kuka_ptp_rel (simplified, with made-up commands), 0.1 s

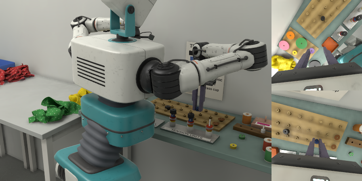R joints 101 23 -101 100 -81 82 -122, 438 -62 58, 1 0 -100, 29 -96 0, 17. L joints 113 60 -89 134 -67 96 -132, 299 216 152, 0 -1 -100, -46 -89 1, 60. Torso joints 317. Base. Camera -616 -873 585, 62 72 -33, 76 -65 0

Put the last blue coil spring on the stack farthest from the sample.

R: PTP_REL {A1 2.02, A2 3.22, A3 -0.02, A4 3.85, A5 1.13, A6 0.66, A7 -0.85}
R: GRIP(10.3)
L: PTP_REL {A1 0.03, A2 0.03, A3 0.03, A4 0.00, A5 0.05, A6 0.03, A7 -0.01}
